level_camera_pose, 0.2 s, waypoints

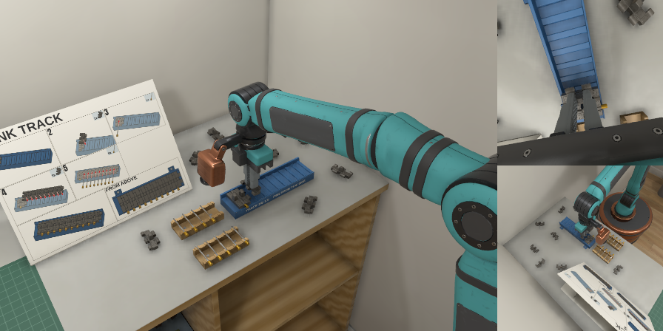R 4 759 857, 0 100 0, 58 0 -81, 11. Camera 824, 0 64 77, 100 0 0
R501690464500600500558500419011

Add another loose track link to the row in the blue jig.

R501692464500600500558500419000
